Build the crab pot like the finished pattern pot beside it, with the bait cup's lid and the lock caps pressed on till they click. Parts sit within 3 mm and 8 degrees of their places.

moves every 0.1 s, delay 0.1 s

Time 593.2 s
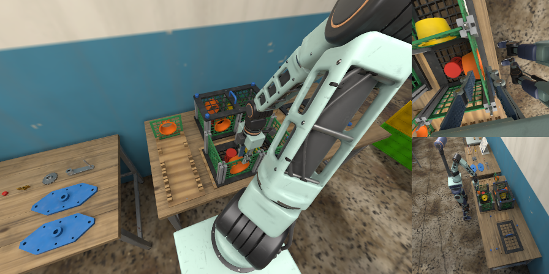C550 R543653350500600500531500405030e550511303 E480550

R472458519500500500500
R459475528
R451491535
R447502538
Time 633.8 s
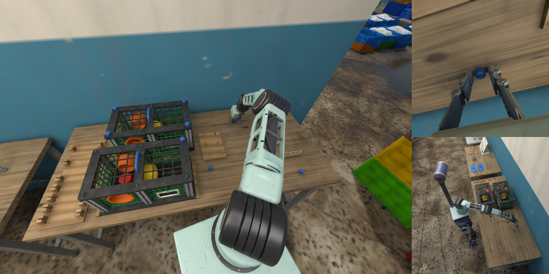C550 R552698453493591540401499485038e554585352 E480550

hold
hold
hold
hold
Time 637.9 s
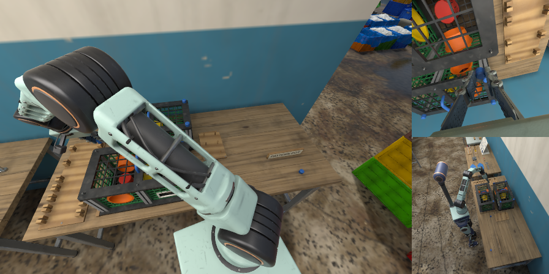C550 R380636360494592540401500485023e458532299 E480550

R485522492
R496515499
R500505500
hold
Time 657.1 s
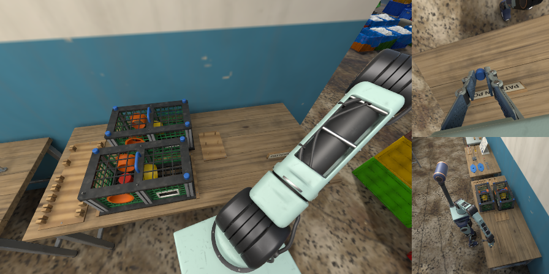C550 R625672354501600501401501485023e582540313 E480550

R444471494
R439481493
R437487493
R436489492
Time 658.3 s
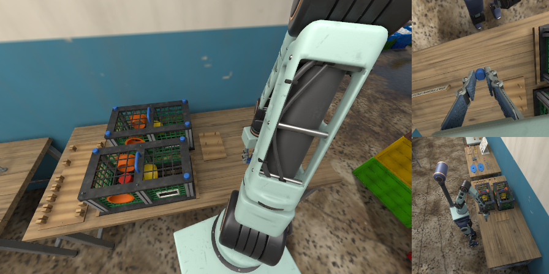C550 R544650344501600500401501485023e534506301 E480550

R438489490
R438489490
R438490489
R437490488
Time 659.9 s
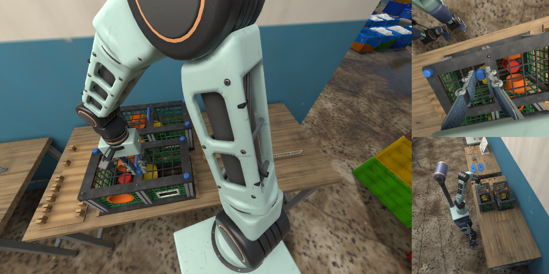C550 R435631323501600500401500485023e499506294 E480550

R439489484
R439490484
R440491484
R440496484
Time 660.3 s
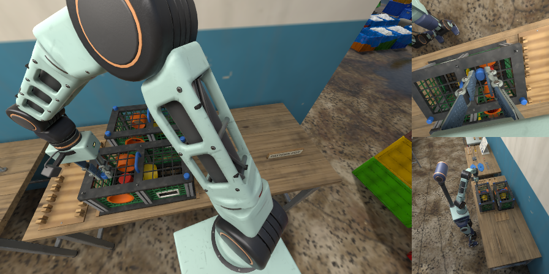C550 R408626316501600500401500485023e484513298 E480550

R442505484
R453523487
R467537492
R483537496e480522506
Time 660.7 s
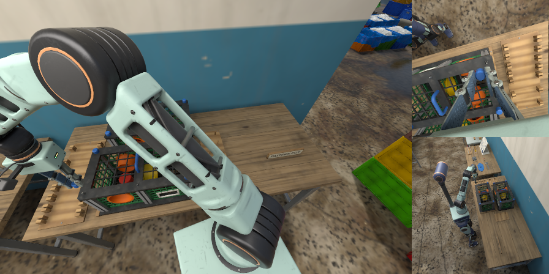C550 R385632310501600499401501485023e466525299 E480550

R494530499
R500517500
hold
hold
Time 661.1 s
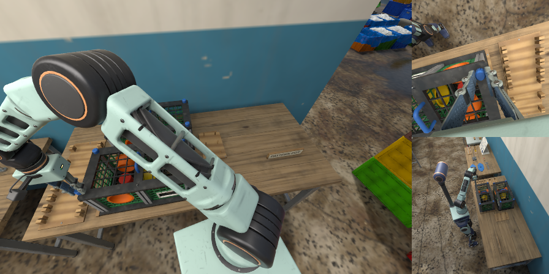C550 R382643309500600499401500485023e460532301 E480550

R500500501
hold
R500505501501500499500
R500509500
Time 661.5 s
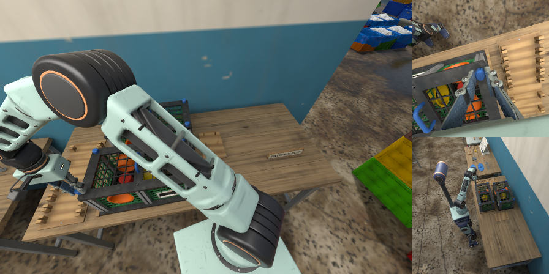C550 R382643309500600500401500485023e460532301 E480550

R500510500501500500500
R500509500
R500508500
R500508500
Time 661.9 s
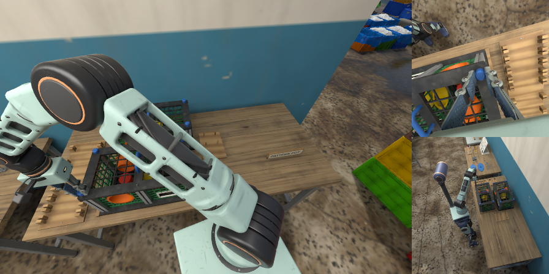C550 R382647309500600501401500485023e458534301 E480550

R500505500
R500502500
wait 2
R500501500
R500500500500500500511
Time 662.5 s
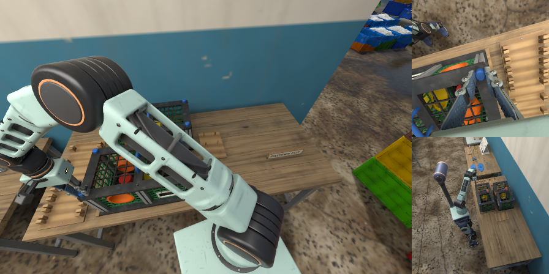C550 R382648309500600501401500485023e457535301 E480550

hold
hold
hold
R500499500
R500494500
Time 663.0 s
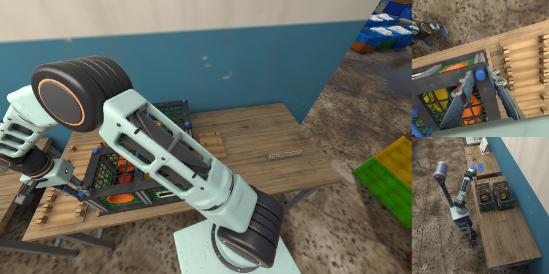C550 R382648309500600501401500485034e458535301 E480550

R500489500
R500488500
R500490500
R500494500
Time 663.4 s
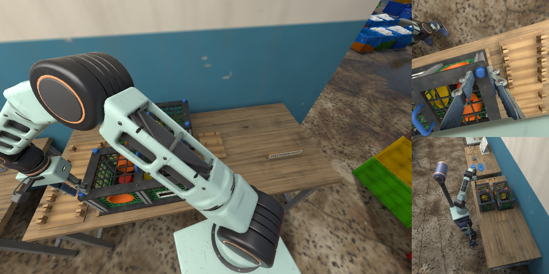C550 R382645309500600501401500485034e459533301 E480550

hold
hold
R500500500500500500466
hold
hold
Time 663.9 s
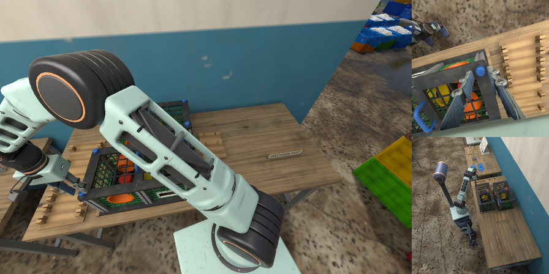C550 R382643309500600501401500485034e459532300 E480550

hold
hold
hold
R500501500
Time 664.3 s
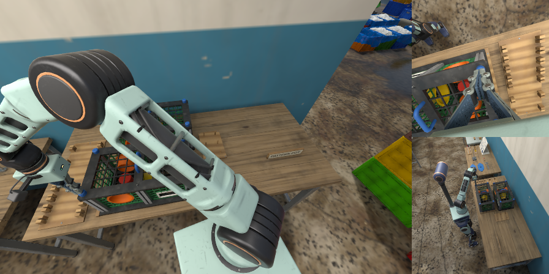C550 R382643309500600501401500485000e459532300 E480550

R500505500
R500510500
R500512500
R501512500
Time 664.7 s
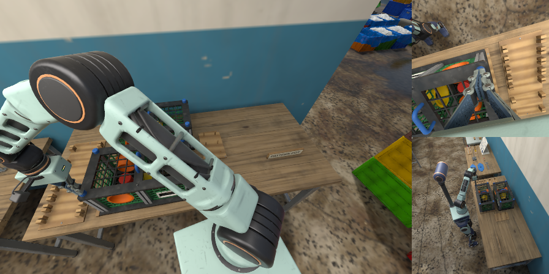C550 R382645309500600501401500485000e459533301 E480550

R501517500
R501521500
R501522500
hold
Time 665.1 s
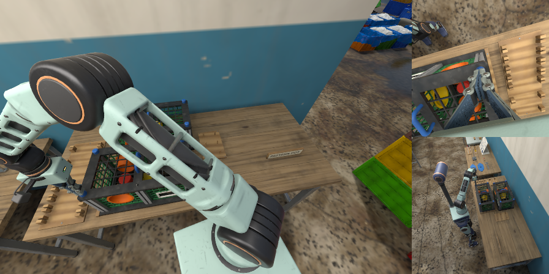C550 R381646309499600501401499485000e457534301 E480550

hold
R501508500
R503494501499500499540
R513477504500500499540
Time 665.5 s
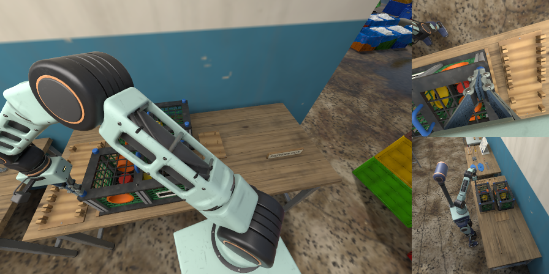C550 R382645309499600501401499485000e459533301 E480550

R525462509500500500540
R539469515500500500540
R550483520500500500540e541470505
R556488522500500500540
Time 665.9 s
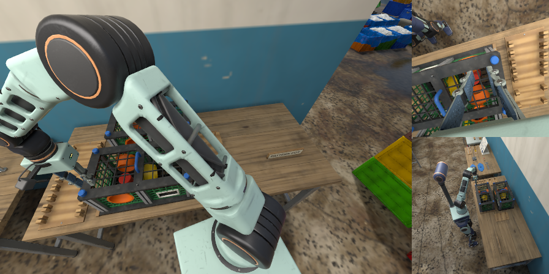C550 R395633314499600501401499485039e469523300 E480550

R557488522499500499540
R556488522499500499540
R555489523
R556489522
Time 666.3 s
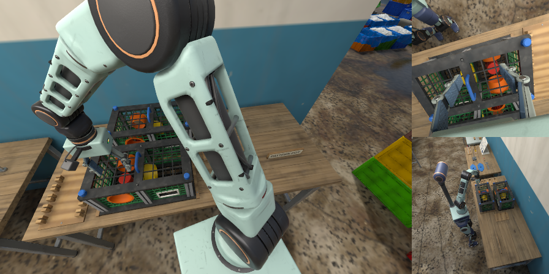C550 R420628323499600501401499485096e489511299 E480550

R557489521
R556489522
R555489522
R556488523
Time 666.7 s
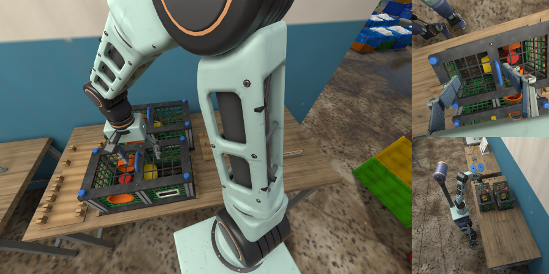C550 R445623332499600501401499485100e504504292 E480550

R555488522
R554489521
R550490519
R541492516
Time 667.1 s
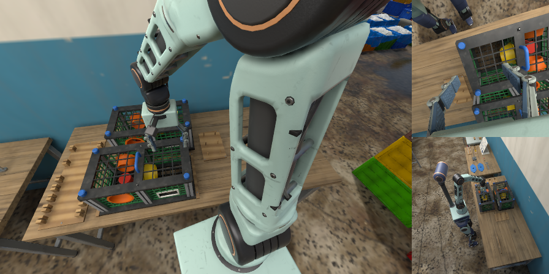C550 R470618341499600501401499485100e514500283 E480550

R527495511
R514498506499500498500
hold
hold
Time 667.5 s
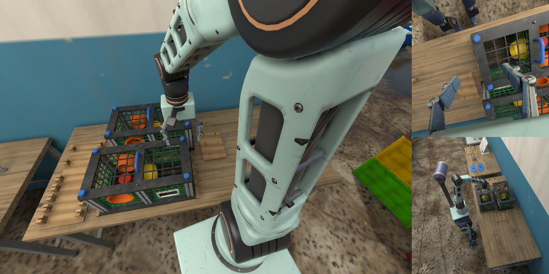C550 R480616345500600499401500485100e516500280 E480550

hold
hold
hold
hold
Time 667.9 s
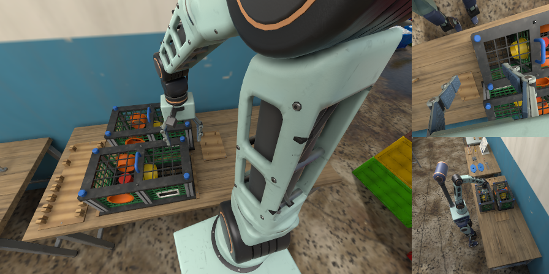C550 R480616345500600500401500485100e516500281 E480550

hold
hold
hold
hold
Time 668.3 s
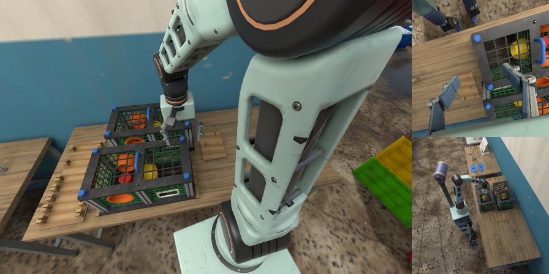C550 R480616345500600500401500485100e516500281 E480550

hold
